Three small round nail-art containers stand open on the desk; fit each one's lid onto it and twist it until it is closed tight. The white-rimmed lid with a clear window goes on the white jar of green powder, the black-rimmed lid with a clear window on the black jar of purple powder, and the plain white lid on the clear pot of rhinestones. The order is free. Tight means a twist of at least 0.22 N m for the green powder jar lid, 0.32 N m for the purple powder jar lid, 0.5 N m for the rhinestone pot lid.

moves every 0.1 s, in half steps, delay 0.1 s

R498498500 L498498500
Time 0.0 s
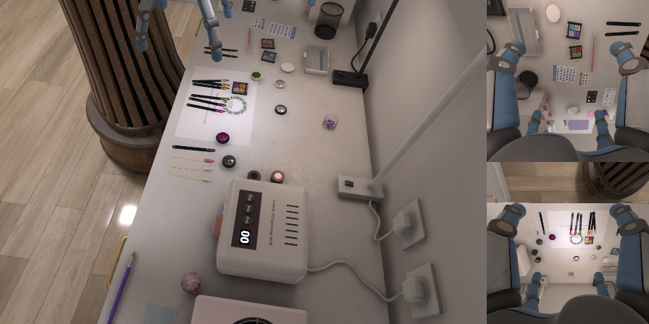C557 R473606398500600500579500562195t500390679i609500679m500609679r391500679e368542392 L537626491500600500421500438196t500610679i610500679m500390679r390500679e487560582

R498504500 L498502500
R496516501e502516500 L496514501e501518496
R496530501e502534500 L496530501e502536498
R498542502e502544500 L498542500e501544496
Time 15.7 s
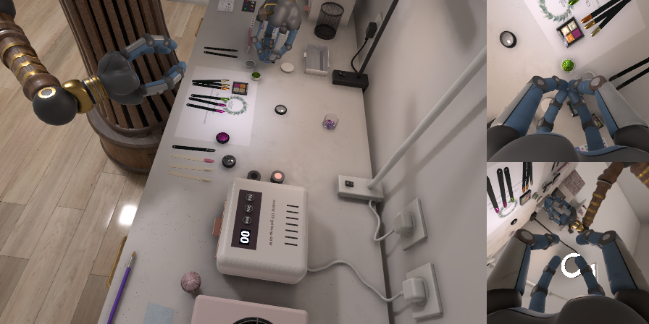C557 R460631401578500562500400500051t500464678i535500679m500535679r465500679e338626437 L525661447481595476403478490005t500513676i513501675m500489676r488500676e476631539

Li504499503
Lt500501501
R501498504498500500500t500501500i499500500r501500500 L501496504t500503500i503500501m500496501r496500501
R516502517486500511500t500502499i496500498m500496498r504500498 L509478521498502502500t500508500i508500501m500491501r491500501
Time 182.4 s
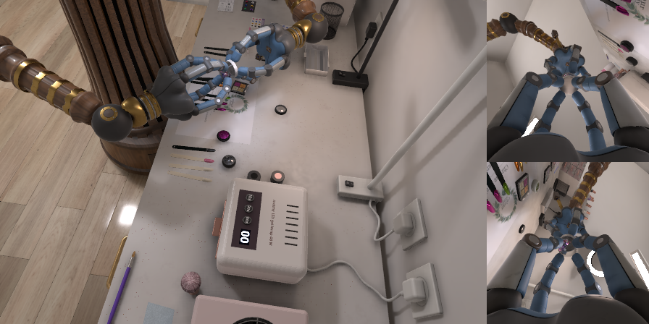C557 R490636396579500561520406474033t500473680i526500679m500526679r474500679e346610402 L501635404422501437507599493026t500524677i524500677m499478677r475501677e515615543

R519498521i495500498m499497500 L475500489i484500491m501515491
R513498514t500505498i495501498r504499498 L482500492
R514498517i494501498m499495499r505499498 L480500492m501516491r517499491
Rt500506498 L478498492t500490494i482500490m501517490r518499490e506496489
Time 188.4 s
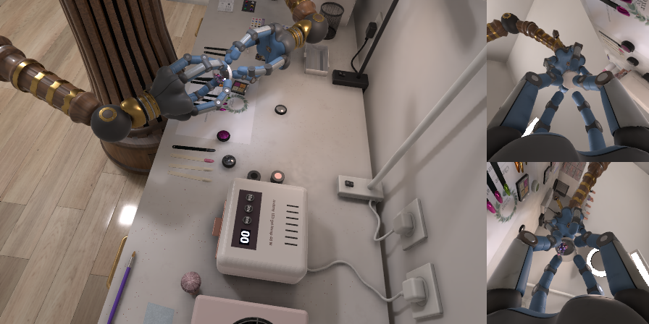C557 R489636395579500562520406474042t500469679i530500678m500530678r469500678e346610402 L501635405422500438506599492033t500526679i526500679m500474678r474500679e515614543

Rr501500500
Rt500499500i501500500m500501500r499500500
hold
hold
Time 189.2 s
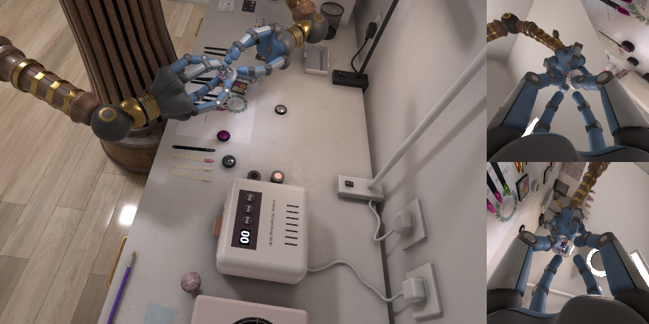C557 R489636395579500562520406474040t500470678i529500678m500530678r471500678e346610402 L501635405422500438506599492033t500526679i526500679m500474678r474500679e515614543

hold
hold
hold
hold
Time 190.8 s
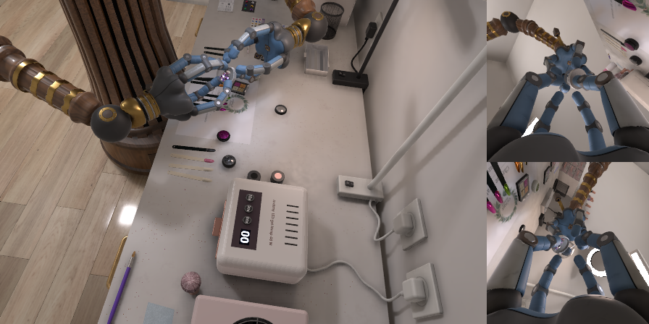C557 R489636395579500562520406474044t500468679i532500679m500532679r468500679e346610402 L500633404422500438506599492033t500526679i526500679m500474678r474500679e515614543

L495492497
L495492497
L493492497
L494492499
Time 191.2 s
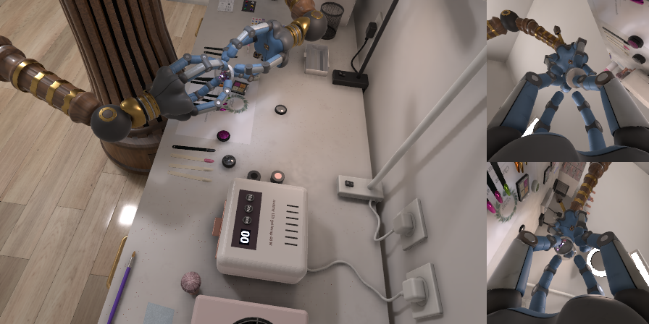C557 R489636395579500562520406474044t500468679i532500679m500532679r468500679e346610402 L499632403422500438506599492033t500526679i526500679m500474678r474500679e515614542

L496492499
L496494499
L496494499
hold
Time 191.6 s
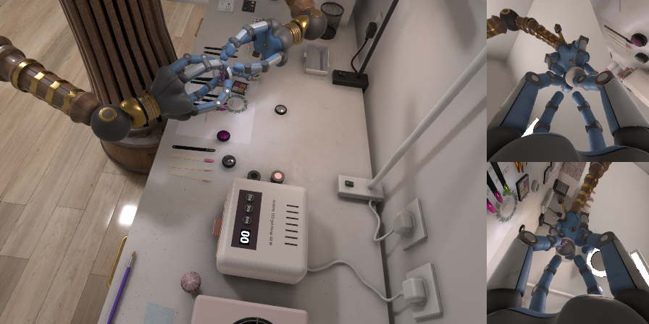C557 R489636395579500562520406474045t500468679i532500679m500532679r468500679e346610402 L498631402422500438506599492033t500526679i526500679m500474678r474500679e515614542

hold
hold
hold
hold
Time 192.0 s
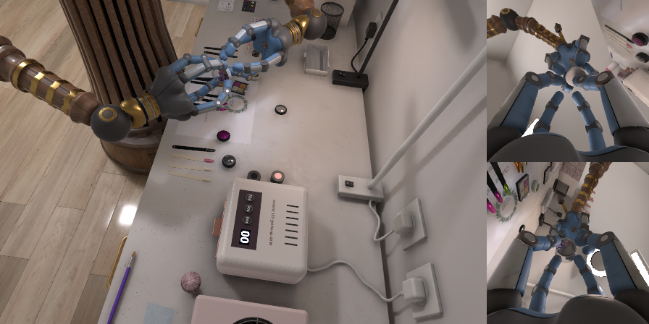C557 R489636395579500562520406474045t500468679i532500679m500532679r468500679e346610402 L498630402422500438506599492033t500526679i526500679m500474678r474500679e515614542

hold
hold
Rt500504500i497500500m500497500r503500500
Rt500505500i496500500m500495500r504500500
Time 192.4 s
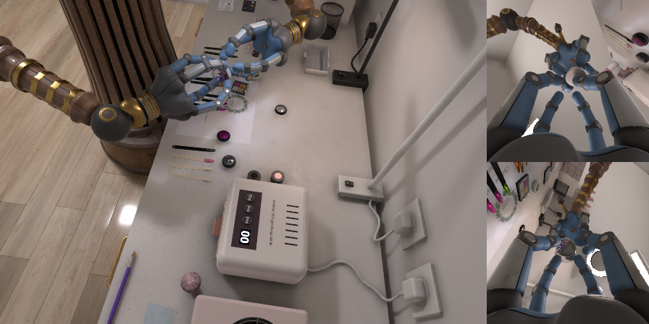C557 R489636395579500562520406474045t500468679i532500679m500532679r468500679e346610402 L498630402422500438506599492033t500526679i526500679m500474678r474500679e515614542

Rt500505500i496500500r504500500
Rt500504500i495500500m500495500r505500500
Rt500502499i497500499m500497499r503500499
Rt500506497i493500497m500493497r507500497
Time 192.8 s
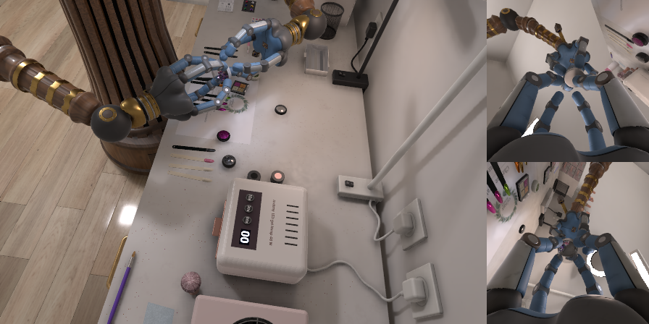C557 R489636395579500562520406474036t500472679i528500679m500528679r471500679e346610402 L498630402422500438506599492033t500526679i526500679m500474678r474500679e515614542

Rm500492496r508500496
Rt500506498r507500497
Rm500493497
hold
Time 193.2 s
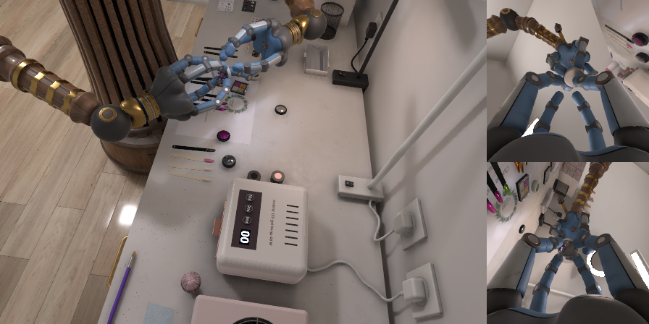C557 R489636395579500562520406474034t500473679i527500678m500527679r472500679e346610402 L498630402422500438506599492033t500526679i526500679m500474678r474500679e515614542

hold
hold
hold
hold
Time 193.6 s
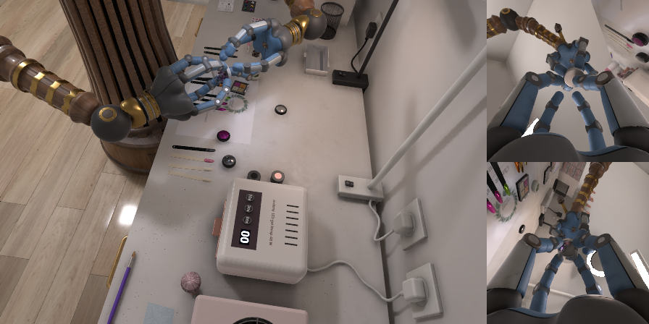C557 R489636395579500562520406474034t500473679i527500678m500527679r472500679e346610402 L498630402422500438506599492033t500526679i526500679m500474678r474500679e515614542

Lt500501500i501500500m500499500r499500500
L498502502t500507500i507500500m500493500r493500500
L501506504i507500500m500492500r492500500
L501510504r494500500
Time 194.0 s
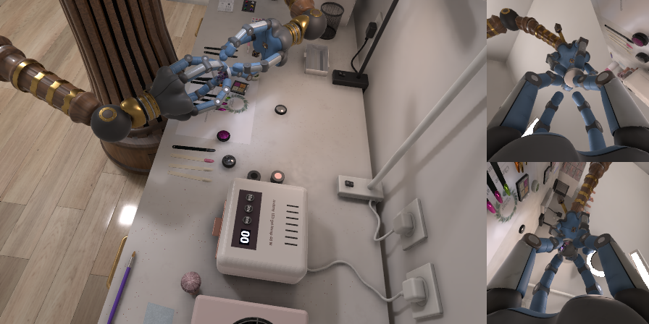C557 R489636395579500562520406474034t500473679i527500678m500527679r472500679e346610402 L498631402422500438506599492036t500528679i528500679m500473678r472500679e515615542

L500514502
L498518500e504496491
L496516499
L495510497
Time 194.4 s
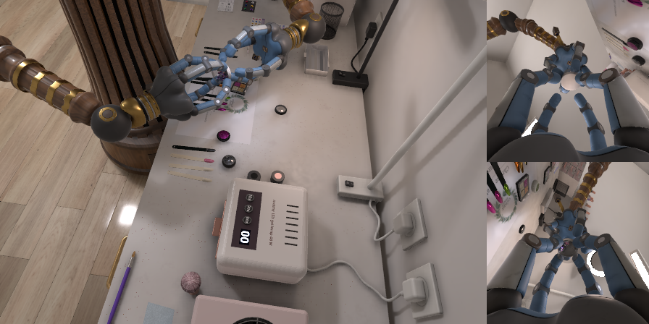C557 R489636395579500562520406474034t500473679i527500678m500527679r472500679e346610402 L498634402422500438506599492048t500533679i533500679m500466679r467500679e514615541

L495504497
L496500499
L494498499
hold
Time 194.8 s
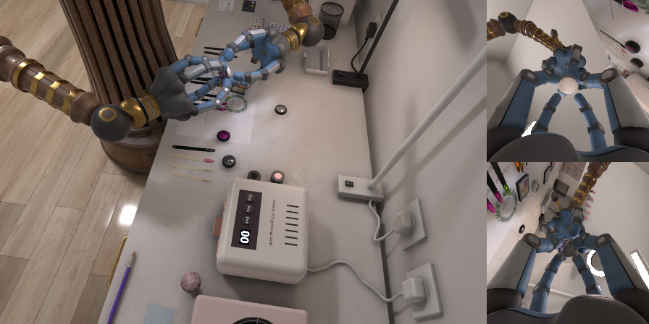C557 R489636395579500562520406474034t500473679i527500678m500527679r472500679e346610402 L497636401422500438506599492048t500533679i533500679m500466679r467500679e514615540

hold
hold
Lt500495500i494500500m500505500r505500500
Lt500490500i490500500m500511500r510500500
L498498500t500498500i496500499m500503499r503500499
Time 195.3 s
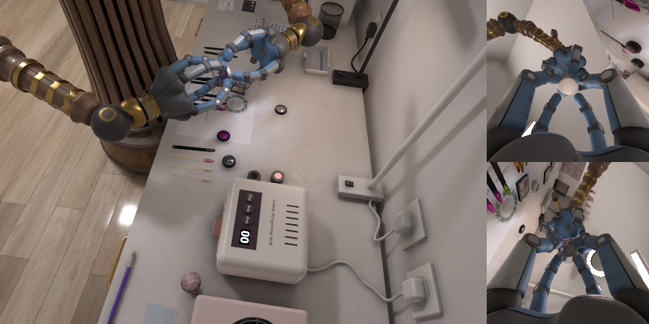C557 R489636395579500562520406474034t500473679i527500678m500527679r472500679e346610402 L497635401422500438506599492043t500531679i531500679m500468679r469500679e514615540

Lt500497498i494500497m500506497r506500497
Ri493500497m500492497r508500497 Li495500496r504500497
Ri494500498r507500498 Lt500494498i493500498m500506498r507500498
Li495500499r505500499
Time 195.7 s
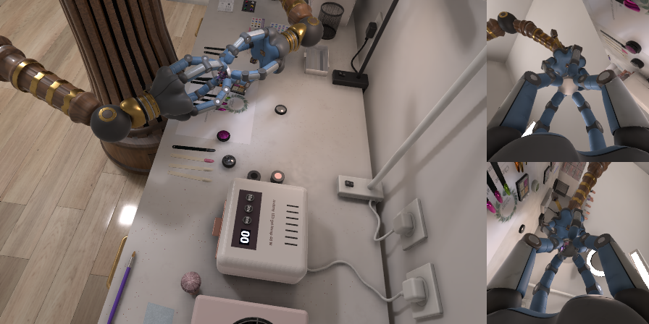C557 R489636395579500562520406474034t500474679i527500678m500528679r472500679e346610402 L497636401422500438506599492033t500528678i526500677m500475676r474500677e514615540

Rr508500497 Li495500499
Rt500506497i492500497m500491496r509500496 Lt500497499i494500498m500504499r505500498
Rt500507497i491500496m500490496 Lt500497499i493500497m500505498r507500497
Rr510499496
